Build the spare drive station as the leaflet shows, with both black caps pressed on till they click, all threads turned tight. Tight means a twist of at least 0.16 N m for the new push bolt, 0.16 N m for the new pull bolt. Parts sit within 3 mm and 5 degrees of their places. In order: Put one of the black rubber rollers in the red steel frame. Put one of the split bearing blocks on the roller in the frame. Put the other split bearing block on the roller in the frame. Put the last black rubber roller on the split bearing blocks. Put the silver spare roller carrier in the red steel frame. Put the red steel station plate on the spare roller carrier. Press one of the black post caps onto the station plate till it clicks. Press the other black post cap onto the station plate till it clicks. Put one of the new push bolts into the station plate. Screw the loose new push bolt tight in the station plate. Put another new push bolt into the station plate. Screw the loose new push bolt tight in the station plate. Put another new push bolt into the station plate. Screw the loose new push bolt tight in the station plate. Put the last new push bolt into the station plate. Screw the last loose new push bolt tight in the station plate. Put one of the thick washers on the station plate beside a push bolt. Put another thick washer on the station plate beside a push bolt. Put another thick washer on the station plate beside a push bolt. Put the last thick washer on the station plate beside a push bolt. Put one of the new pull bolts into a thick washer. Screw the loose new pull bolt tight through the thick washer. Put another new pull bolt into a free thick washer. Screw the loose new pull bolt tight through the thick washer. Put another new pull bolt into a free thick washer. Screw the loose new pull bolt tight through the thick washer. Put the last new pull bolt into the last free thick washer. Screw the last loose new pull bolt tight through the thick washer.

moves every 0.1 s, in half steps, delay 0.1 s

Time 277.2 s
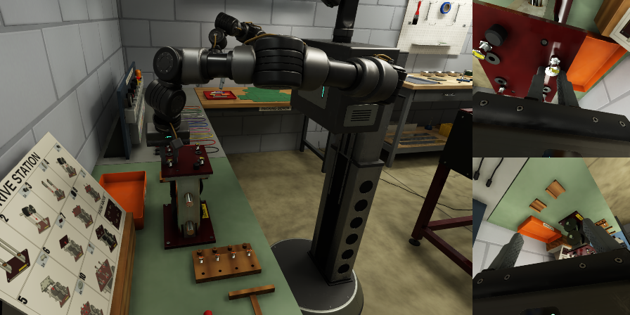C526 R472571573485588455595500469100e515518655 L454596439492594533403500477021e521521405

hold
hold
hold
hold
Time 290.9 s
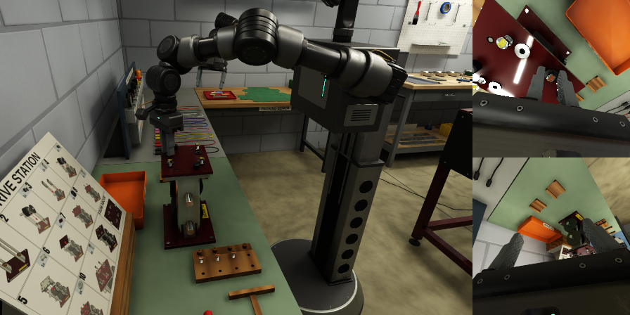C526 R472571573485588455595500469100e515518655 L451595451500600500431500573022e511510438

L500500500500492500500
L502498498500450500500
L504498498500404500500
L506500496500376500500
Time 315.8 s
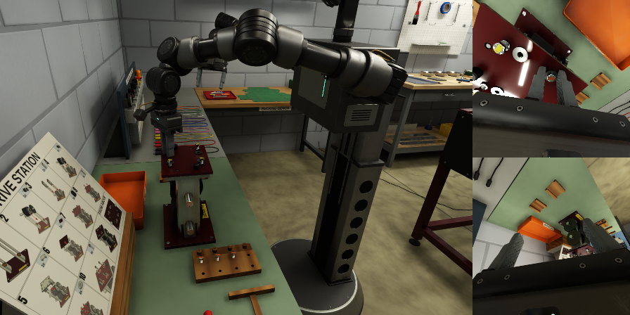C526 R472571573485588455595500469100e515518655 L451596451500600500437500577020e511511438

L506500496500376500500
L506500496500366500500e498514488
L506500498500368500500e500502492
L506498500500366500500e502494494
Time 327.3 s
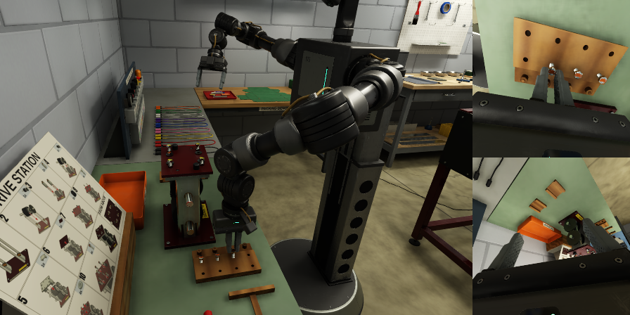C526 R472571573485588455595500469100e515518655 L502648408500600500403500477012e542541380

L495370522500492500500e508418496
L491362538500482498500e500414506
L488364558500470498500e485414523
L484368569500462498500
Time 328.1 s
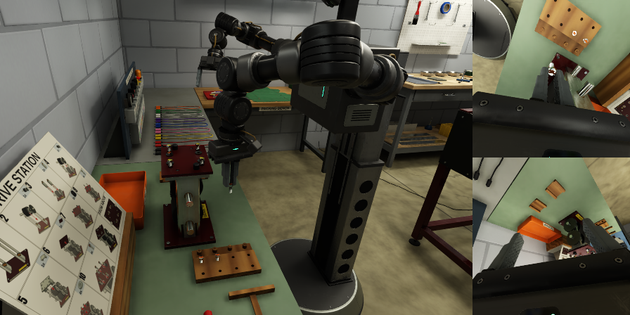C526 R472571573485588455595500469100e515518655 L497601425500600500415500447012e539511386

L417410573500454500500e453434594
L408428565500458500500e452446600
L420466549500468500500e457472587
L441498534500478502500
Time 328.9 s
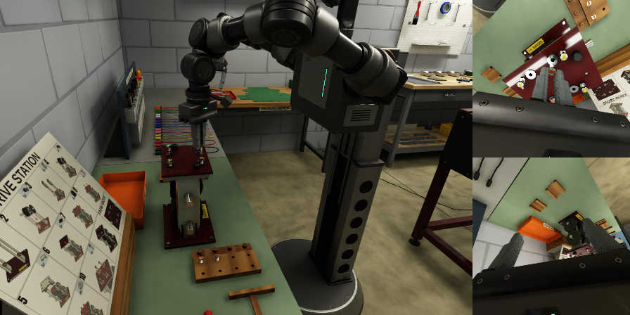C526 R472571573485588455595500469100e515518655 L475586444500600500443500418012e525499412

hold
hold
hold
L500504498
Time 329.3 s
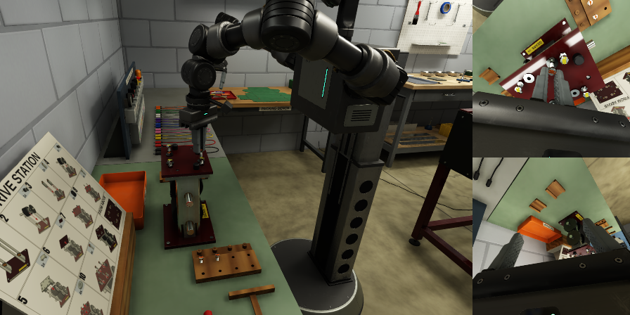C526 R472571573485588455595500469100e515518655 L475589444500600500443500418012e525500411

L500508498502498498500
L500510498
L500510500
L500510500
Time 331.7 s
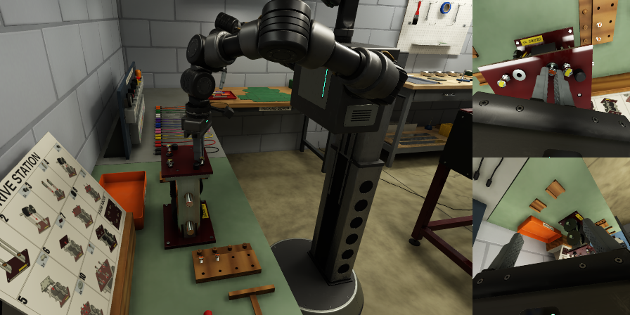C526 R472571573485588455595500469100e515518655 L475595443500600500480501402012e523506410

L502500504500584500500
L504500506500614500500e502476514
L506500506500614500500
L506500504500614500500
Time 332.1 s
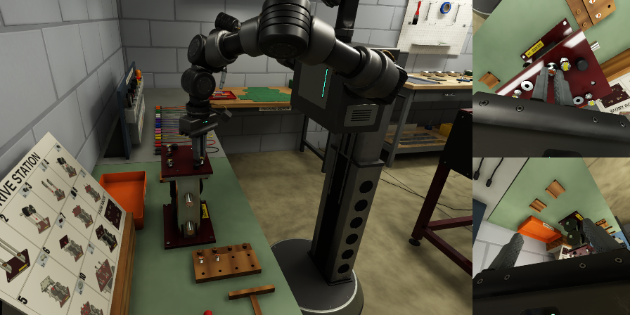C526 R472571573485588455595500469100e515518655 L476595444500600500433500426012e523504411

L506500504500614500500
L506500502500614500500
L506500502502614500500
L508500500502616500500e506490498
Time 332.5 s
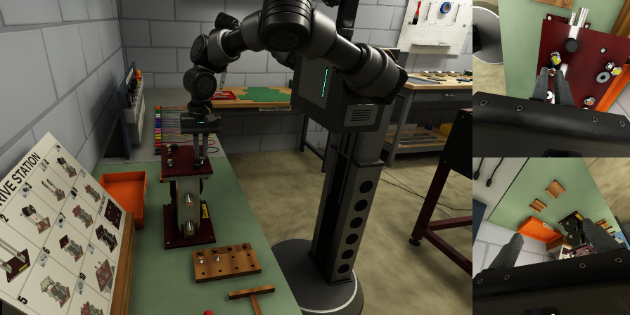C526 R472571573485588455595500469100e515518655 L476595444500600500400500490012e524500413

L508500500502616500500e504500492
L506500498500616500500e504500492
L506500498500608500510
L504500498500574500508e502500496
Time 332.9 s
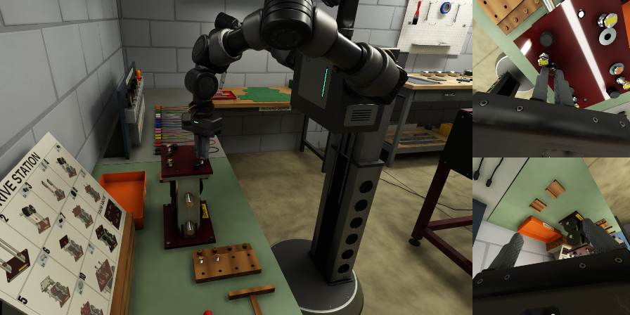C526 R472571573485588455595500469100e515518655 L477595444500600500421500561012e524499413

L502500500500534500500
hold
L500498498500492500500
L498498500500450500500
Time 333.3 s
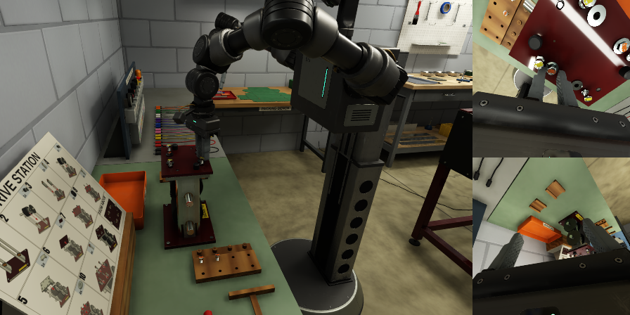C526 R472571573485588455595500469100e515518655 L478595444500600500438500578020e525499412

L498498502500404500500
L494500504500374500500
L494500502500370500500e494524492
L492500500500368500500
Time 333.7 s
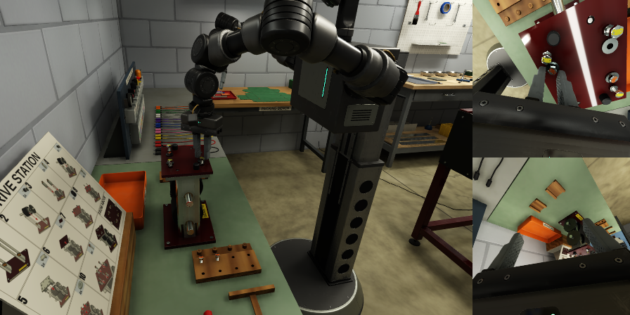C526 R472571573485588455595500469100e515518655 L477595444500600500408500538020e524502411

L494500500500366500500
L494500498500366500500e494522494
L494500496500368500500e498504500
L496500494500368500500e500496502
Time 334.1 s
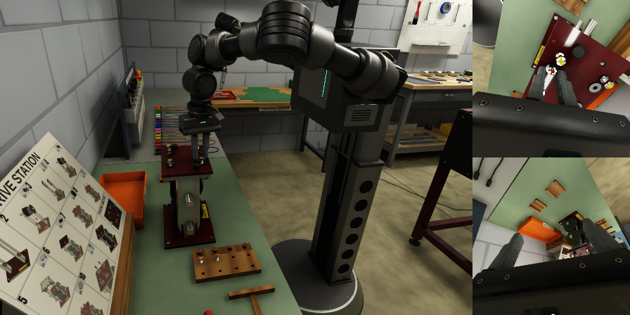C526 R472571573485588455595500469100e515518655 L476595444500600500416500445020e523507409

L498500496500376500500e500494504
L498500496500414500500
L500500498500460500488
hold
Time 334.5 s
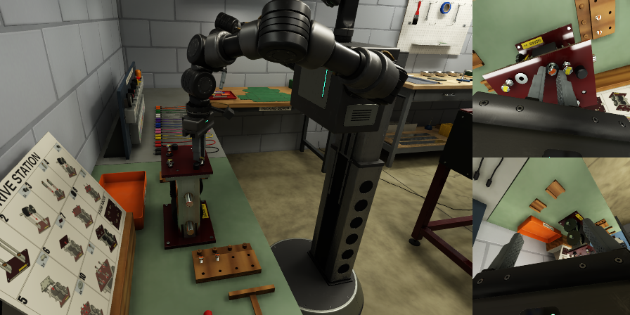C526 R472571573485588455595500469100e515518655 L475595443500600500471500404020e523506409

L500500500
hold
hold
hold
L500498500500508500500
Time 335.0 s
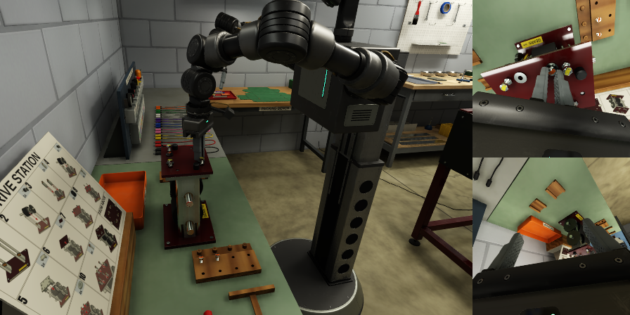C526 R472571573485588455595500469100e515518655 L475595443500600500472500404012e523506409

L502498502500548500500e502484508
L502500504500594500500
L504500506500624500500
L506500506500632500500e504474514
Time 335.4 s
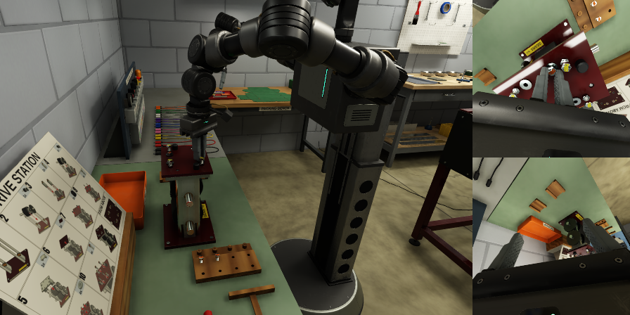C526 R472571573485588455595500469100e515518655 L476595444500600500438500422012e523504410

L506500504500634500500
L508500504500634500500
L508500502500632500500e504490502
L508500500500632500500e504494498
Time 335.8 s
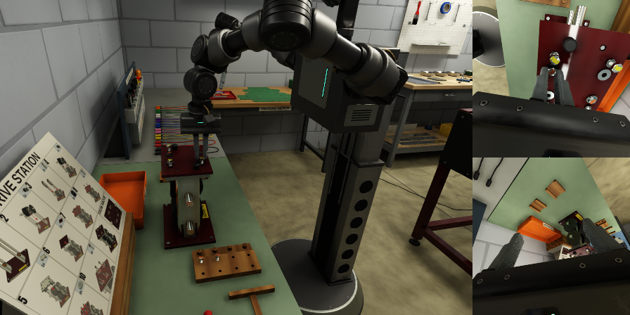C526 R472571573485588455595500469100e515518655 L476595444500600500401500487012e524499413

L508498498502632500500e504500492
L508498498502626500510
L506498498500586500508
L504498500500540500500
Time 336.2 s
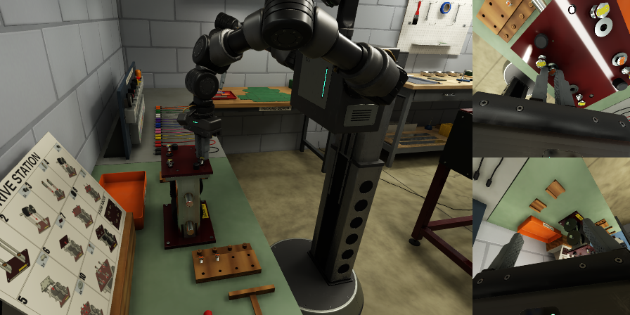C526 R472571573485588455595500469100e515518655 L478595444500600500431500572020e525499412

L500500500
L498500500500492500500
L498502500500450500500
L496500502500404500500
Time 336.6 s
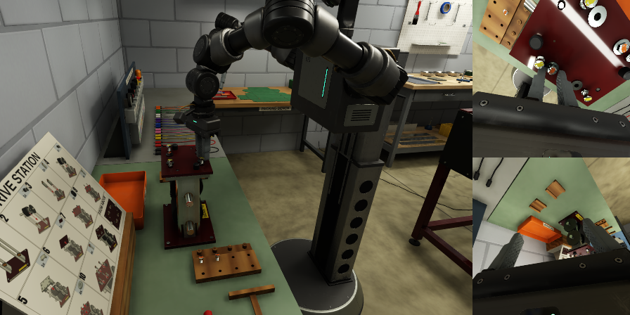C526 R472571573485588455595500469100e515518655 L478595444500600500435500576020e525498412

L496500502500376500500
L494498502500370500500e492524494
L494500502500366498500
L492500500500366498500
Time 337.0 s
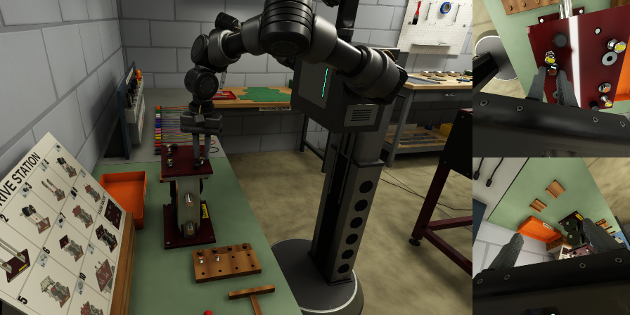C526 R472571573485588455595500469100e515518655 L477595444500600500402500518020e524502410

L494502498500368500500e494524494
L494500496500368500500e498506500
L496500494500366500500
L496498494500374500500e500502498
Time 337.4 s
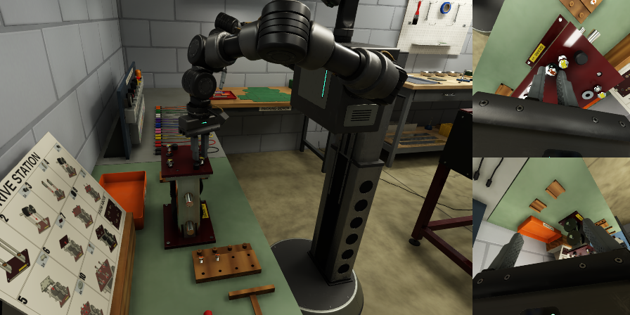C526 R472571573485588455595500469100e515518655 L476595444500600500430500428020e523506409

L498500496500414500500
L500500498500462500488
hold
hold
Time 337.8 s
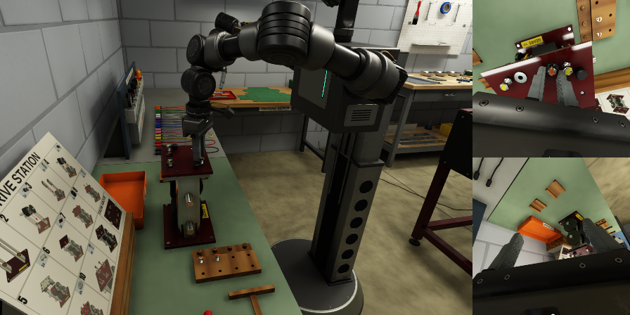C526 R472571573485588455595500469100e515518655 L475595443500600500472500404020e523507409

hold
hold
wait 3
L502498502500548500500e500488508
L502500504500596500500
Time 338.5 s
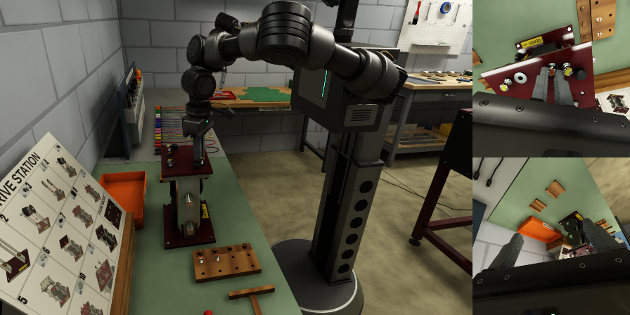C526 R472571573485588455595500469100e515518655 L475595443500600500472500404012e523507409

L504500506500628500500e504472514
L506500506500632500500
L506500504500634500500
L508500502500634500500e506472514
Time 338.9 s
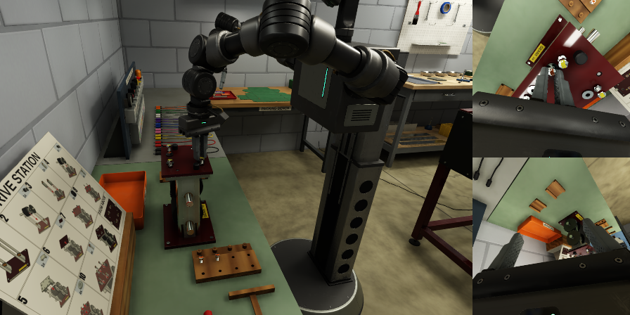C526 R472571573485588455595500469100e515518655 L476595444500600500416500446012e523503411

L508500502500632500500e506482506
L508500500500632500500e504488502
L508500498500634500500e502500494
L506500498500626500510e504498494
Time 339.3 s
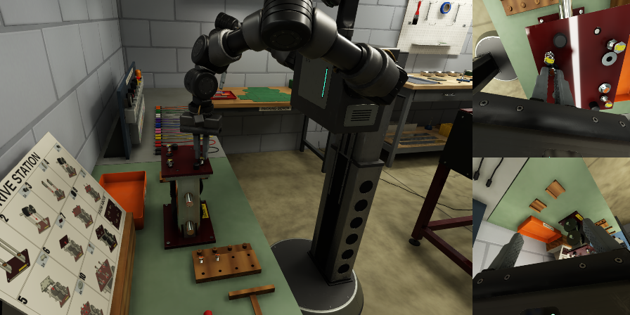C526 R472571573485588455595500469100e515518655 L477595444500600500404500529012e524499413

L506498498500584500508
hold
L500498500500508500500
L500500500500492500500
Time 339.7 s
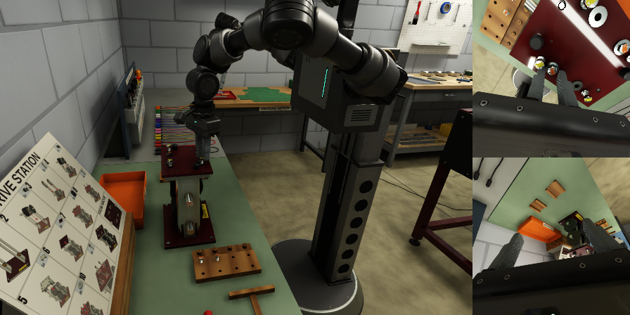C526 R472571573485588455595500469100e515518655 L478595444500600500437500578021e525498412

L498502500500452500500
L496502502500406500500
L494500502500374500500
L494500502500366500500e494524492
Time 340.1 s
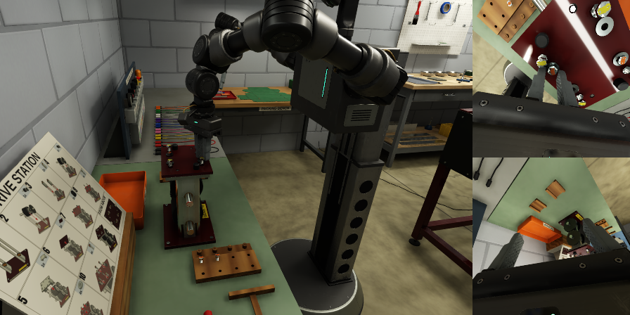C526 R472571573485588455595500469100e515518655 L478595444500600500419500558020e524501411

L494500502500366500500
L494500500500366500500
L494500498500368500500e496516496
L494500496500368500500e498504500
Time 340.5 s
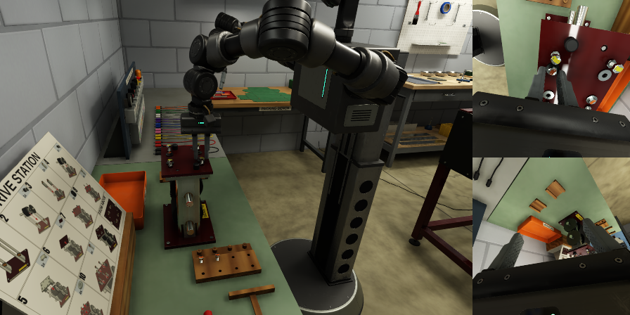C526 R472571573485588455595500469100e515518655 L476595444500600500403500474020e523506410

L494500496500368500500e498504500
L496498496500374500500e500498500
L498500496500416500500
L500500498500462500488
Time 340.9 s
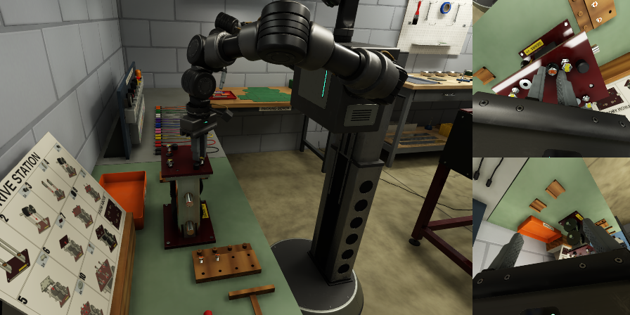C526 R472571573485588455595500469100e515518655 L475595444500600500456500410020e523507409

hold
hold
hold
L502498500500508500500
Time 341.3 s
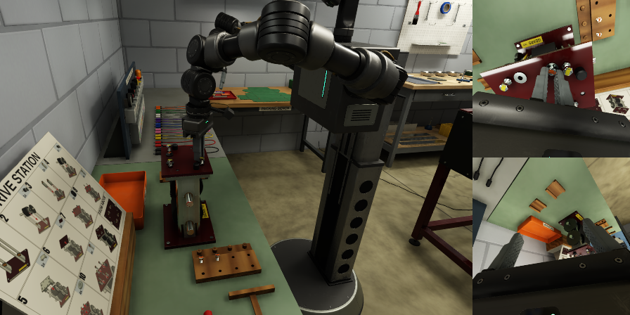C526 R472571573485588455595500469100e515518655 L475595443500600500472500404012e523506409

L502498502500548500500e502486506
L504500504500594500500
L506500506500626500500
L506500504500632500500e506472514
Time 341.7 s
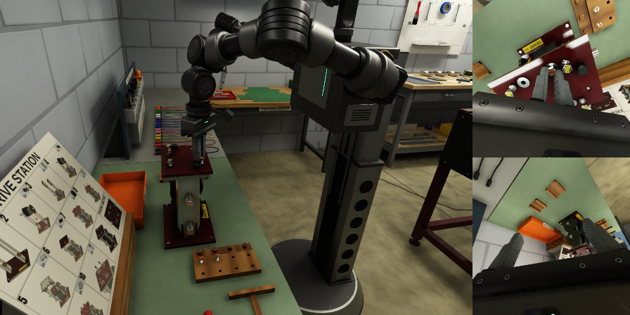C526 R472571573485588455595500469100e515518655 L475595444500600500455500411012e523505410

L508500504500634500500
L508500502500634500500
L508500500500632500500e504488502
L508500498500632500500e504488502
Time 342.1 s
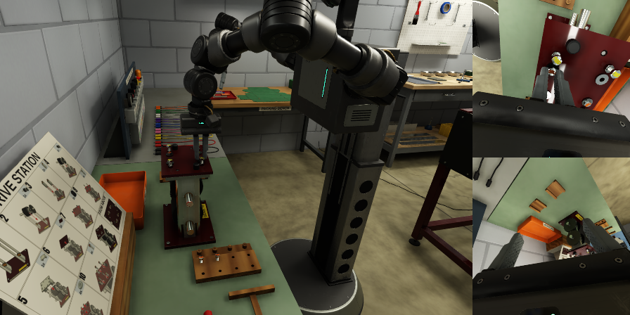C526 R472571573485588455595500469100e515518655 L476595444500600500401500487012e524500413

L508500498500634500500e502498496
L506500496500626500510e502496498
L504498498500586500508
hold
